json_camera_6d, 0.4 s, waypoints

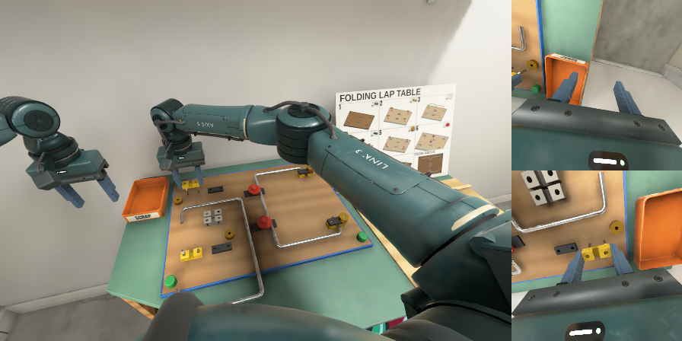R -193 34 579, 1 76 65, -97 16 -17, 47. L -379 67 467, 1 75 66, -97 16 -17, 66. Base. Head -19 41. Camera 468, 0 -75 -66
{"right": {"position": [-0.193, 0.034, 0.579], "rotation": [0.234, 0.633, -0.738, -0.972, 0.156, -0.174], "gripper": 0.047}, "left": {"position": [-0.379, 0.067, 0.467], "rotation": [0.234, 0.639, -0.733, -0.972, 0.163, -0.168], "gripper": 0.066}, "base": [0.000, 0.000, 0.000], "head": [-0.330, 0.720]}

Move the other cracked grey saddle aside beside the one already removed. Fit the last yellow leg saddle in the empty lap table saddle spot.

{"right": {"position": [-0.194, 0.036, 0.578], "rotation": [0.234, 0.633, -0.738, -0.972, 0.156, -0.174], "gripper": 0.041}, "left": {"position": [-0.379, 0.068, 0.467], "rotation": [0.234, 0.639, -0.733, -0.972, 0.163, -0.168], "gripper": 0.066}, "base": [0.000, 0.000, 0.000], "head": [-0.330, 0.720]}
